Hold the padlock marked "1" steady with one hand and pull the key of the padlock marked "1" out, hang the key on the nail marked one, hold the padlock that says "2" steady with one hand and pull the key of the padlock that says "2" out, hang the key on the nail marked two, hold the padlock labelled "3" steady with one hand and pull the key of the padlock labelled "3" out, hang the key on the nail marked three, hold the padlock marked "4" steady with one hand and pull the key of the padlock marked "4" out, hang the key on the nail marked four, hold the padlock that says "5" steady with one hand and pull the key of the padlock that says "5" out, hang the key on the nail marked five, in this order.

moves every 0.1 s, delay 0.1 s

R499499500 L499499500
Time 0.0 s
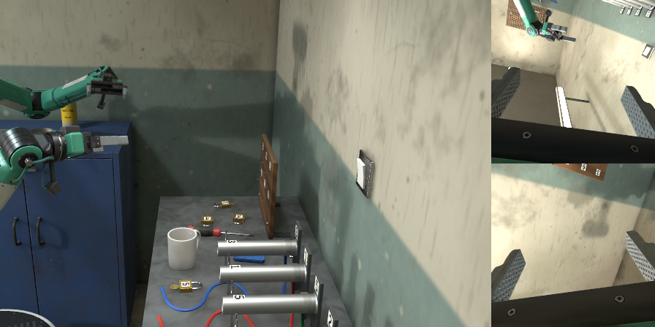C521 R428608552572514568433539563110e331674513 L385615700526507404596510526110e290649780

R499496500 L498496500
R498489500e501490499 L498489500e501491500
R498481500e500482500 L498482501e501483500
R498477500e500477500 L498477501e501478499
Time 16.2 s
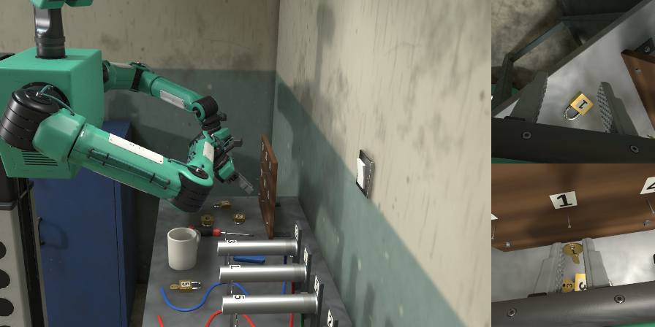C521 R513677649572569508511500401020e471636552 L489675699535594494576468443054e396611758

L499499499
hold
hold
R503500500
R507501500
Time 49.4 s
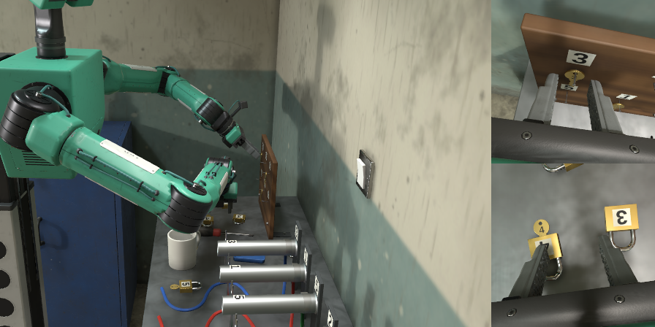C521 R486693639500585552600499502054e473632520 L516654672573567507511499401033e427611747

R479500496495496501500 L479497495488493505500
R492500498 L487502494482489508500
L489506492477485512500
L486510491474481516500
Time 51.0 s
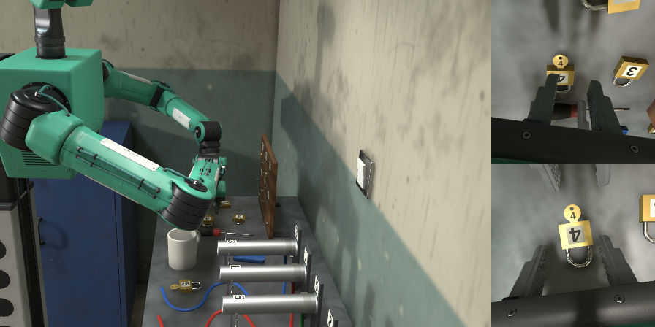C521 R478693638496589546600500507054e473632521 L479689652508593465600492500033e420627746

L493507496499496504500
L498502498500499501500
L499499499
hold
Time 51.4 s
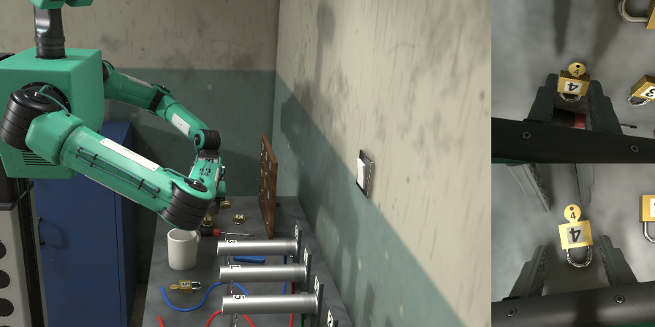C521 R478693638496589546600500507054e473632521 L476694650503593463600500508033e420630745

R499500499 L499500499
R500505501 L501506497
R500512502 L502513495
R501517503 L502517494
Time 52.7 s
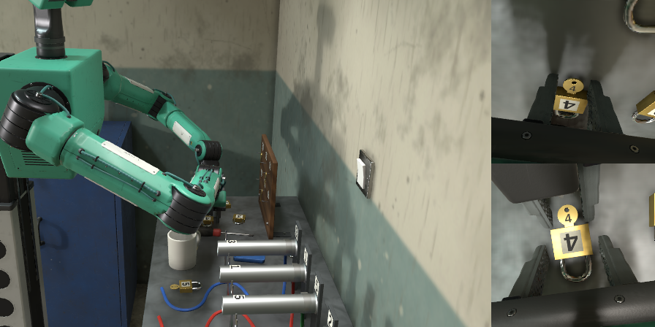C521 R478702640497589546600500507042e472636524 L477702648503593463600500508033e421634742

R499499499500500500490
R499499499500500500490 L499499499500500500467
R499499499500500500490
hold
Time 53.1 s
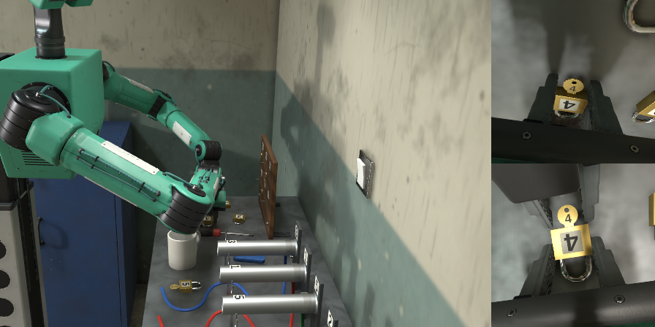C521 R478702640497589546600500507039e472636524 L477702648503593463600500508033e421634742

hold
hold
hold
hold
hold
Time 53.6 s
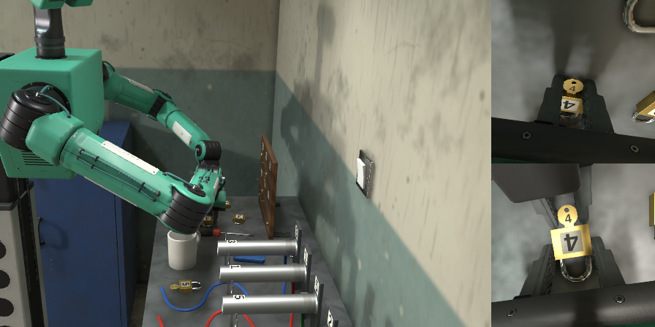C521 R478702640497589546600500507039e472636524 L477702648503593463600500508021e421634742

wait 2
L499499502
L499499506
L498499514
L498499519
L498499517
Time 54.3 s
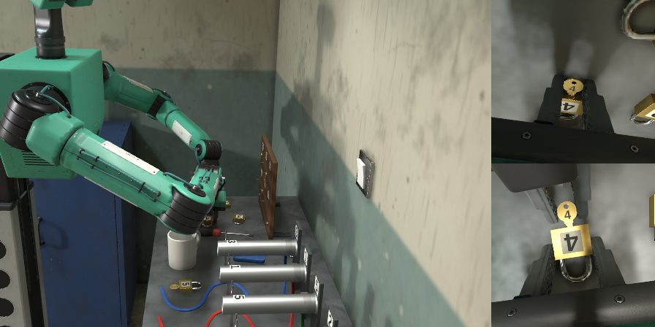C521 R478702640497589546600500507039e472636524 L477702652503593462600500508021e418632744

L498499510
L499499504
hold
hold
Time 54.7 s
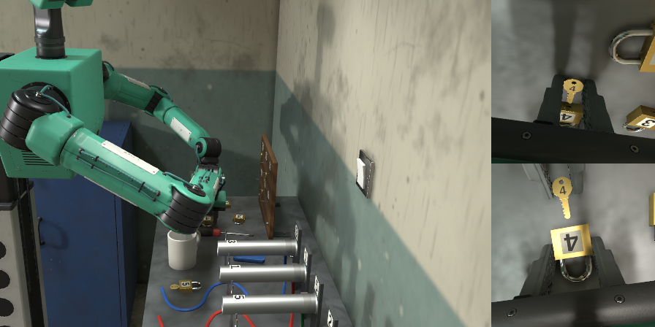C521 R478702640497589546600500507039e472636524 L477702656503593462600500508021e417631746

hold
R499499499500500500515 L499490502500500499500
L499480503500501498500
R499498499 L499469502502505495500
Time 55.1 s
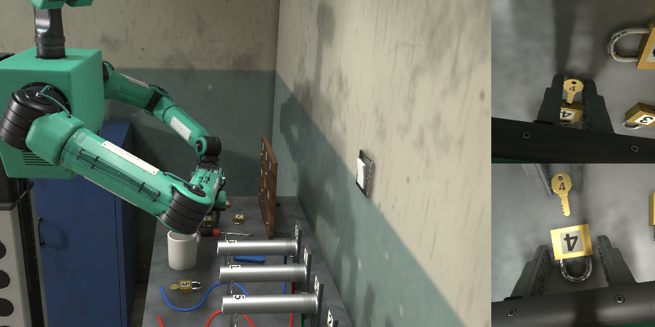C521 R478702640497589546600500507054e472636524 L477700656503593462600499508021e417630746

R499494498 L500463498504510490500
R501482491500501500500 L503463490507516484500e509487501
R504470483499504501500 L505468483510521480500
R509465470497511502500 L509472477513525477500
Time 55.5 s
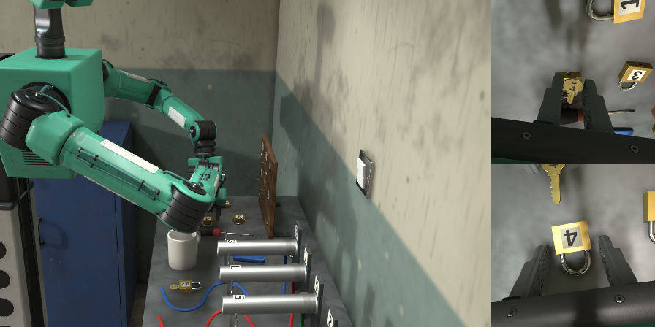C521 R479698638497589546600500506054e472634522 L477686655514594468598482489021e417624748

R513467458495517504500 L513476476515526476500
R515470447493524505500e497478461 L517479475518526477500
R514473439492529506500e494477458 L520482475520526478500
R510475437492533505500e490480456 L524486474522526479500
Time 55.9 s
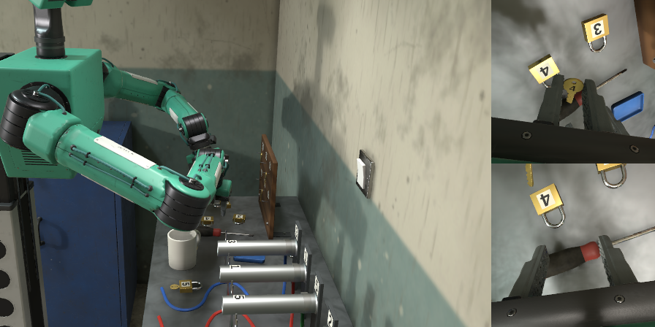C521 R486683616505593537596506472054e472623504 L485676644538591483572460443021e432625740

R504477437493534504500e486484457 L528490474524525480500
R496478440494534503500e483486459 L532494474526524481500
R491478443495534502500e482486462 L534498475527523483500
R486482450495531501500 L536502477526520485500
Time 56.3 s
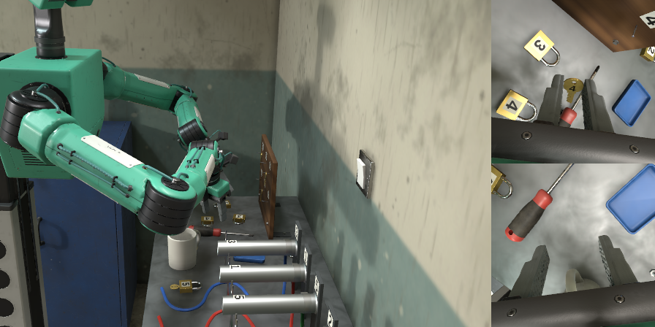C521 R486675594515596525575506434054e467618490 L497673635556583497540470414021e444626729

R483485459496527500500 L537505479525518487500
R486490473497519500500 L536507485520513491500
R490494484498512500500 L532507491513508494500
R494497493 L522505497506504497500
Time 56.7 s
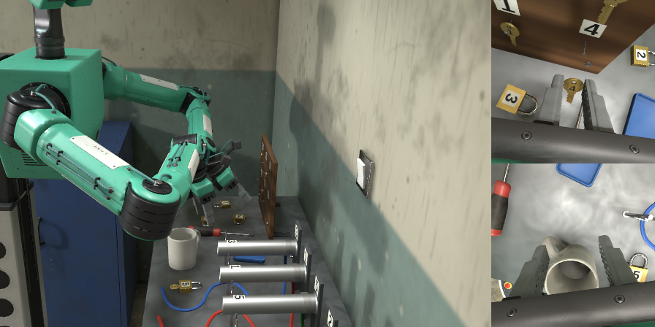C521 R481669579522596515549503413054e461615479 L512676627569572509516496401021e458623714

R497498498500502500500 L512503500502502499500
L505500501
hold
L499499500
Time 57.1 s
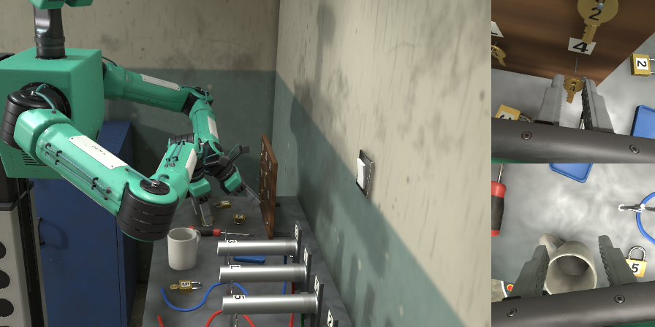C521 R480669578522597514546503411054e460615478 L518677627570571509513500401021e460622711

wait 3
R499500501
R498500502 L498499501
hold
L499499501
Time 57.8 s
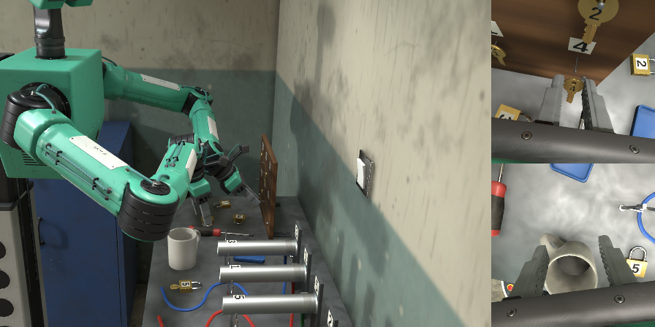C521 R480669578522597514546503411054e460615478 L517677627570571509513500401021e460622711

hold
hold
L503500500
L507501501
hold
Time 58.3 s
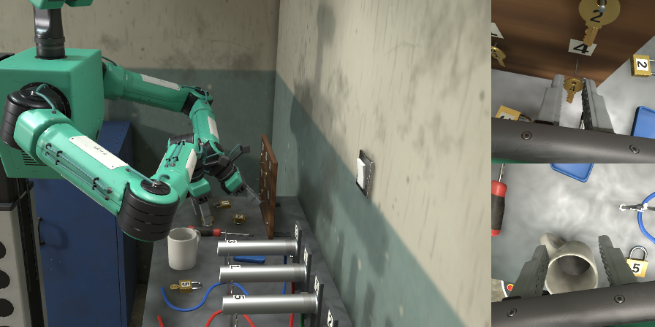C521 R480669578522597514546503411054e460615478 L518678627570571509513500401021e460622711

L501499500
R499499500
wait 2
L500499500
hold
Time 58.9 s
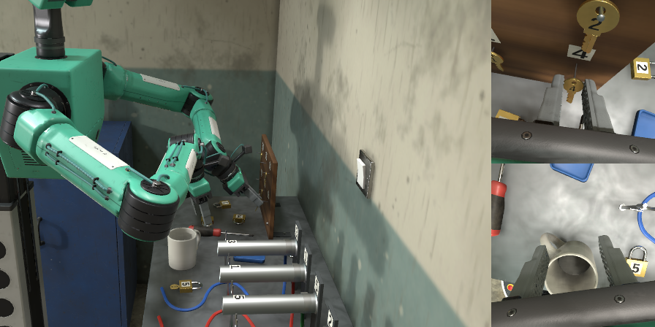C521 R480669578522597514546503411054e460615478 L520678627570571509513500401021e460622711

L500499500
hold
L500500500
hold
L500500501
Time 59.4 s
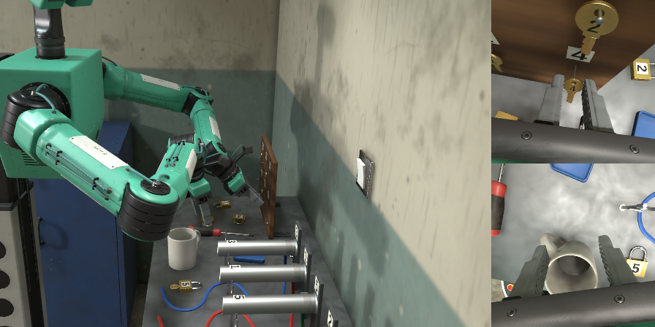C521 R480669578522597514546503411054e460615478 L520678627570571509513500401021e460622711

L500499501
L501499501
L502499500
L502500500
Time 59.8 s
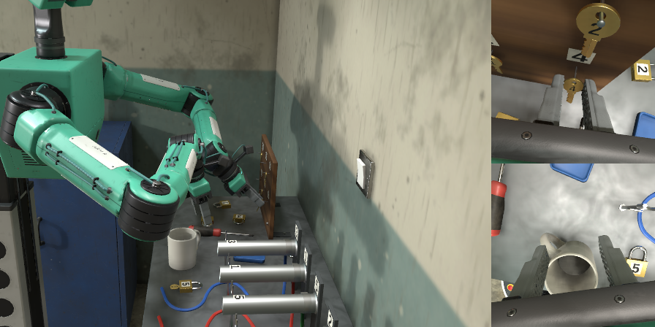C521 R480669578522597514546503411054e460615478 L521678627570571509513500401021e460622711

L503500501
L503500501
L503500501
hold
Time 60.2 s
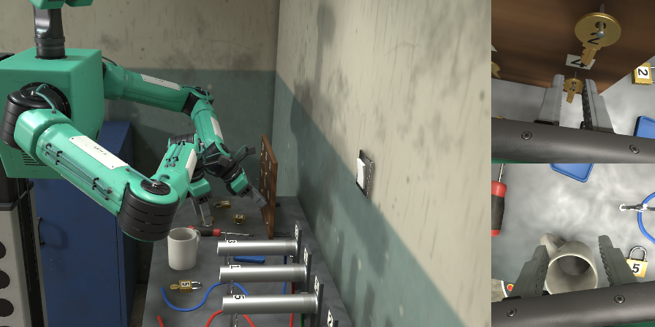C521 R480669578522597514546503411054e460615478 L523679627570571509513500401021e461622711

L501499500
hold
hold
hold
L499499501500500500512
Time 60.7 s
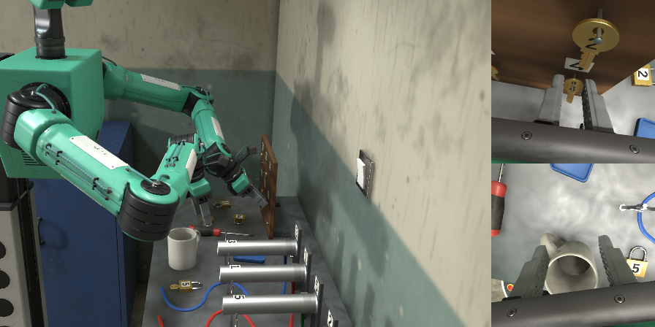C521 R480669578522597514546503411054e460615478 L523679627570571509513500401021e461622710

hold
hold
hold
hold
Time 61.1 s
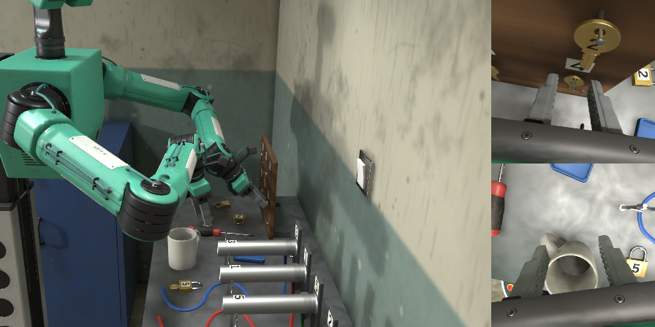C521 R480669578522597514546503411054e460615478 L523679628570571509513500401033e461622711

hold
hold
R499499499 L497499500
R498498492500501500500 L489497499
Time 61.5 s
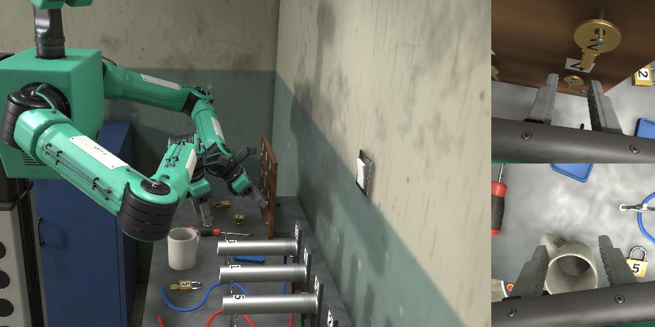C521 R480669578522597514546503411054e460615478 L523679628570571509513500401033e461622711

R495497482499502500500 L480494498
R492496467499505499500 L475489492499503500500
R489498455500507499500 L476484485498507500500
R488505449500509499500e459492461 L482476472496513501500
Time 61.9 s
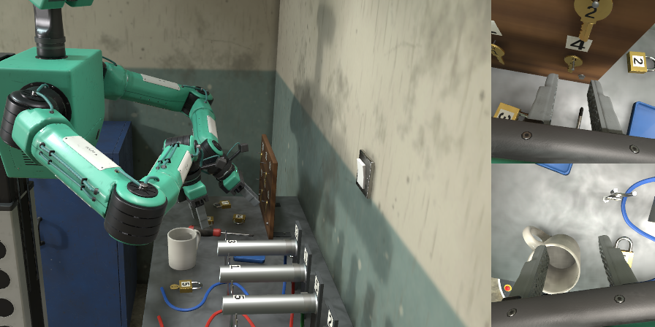C521 R478668568523596512541502409054e455614471 L515676625570571506510499401033e460622712

R487514450499510499500e458494464 L487471459493519501500
R488526460499511499500e464502474 L486469447491525501500
R490536471499511499500e472510483 L481471440490528500500
R492541483499510499500e485515495 L477475440490527498500
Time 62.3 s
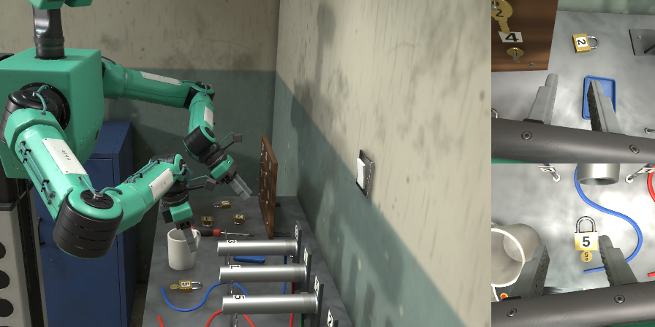C521 R474676549526596508527501404054e439612456 L509664607567571479481489402033e462618711

R493541493499509499500e494519501 L475482446491523498500
R495533499500506499500e498517504 L479490460493517498500
R497521502500504499500e501511504 L485495475495510499500
R498510502 L492498489497505499500
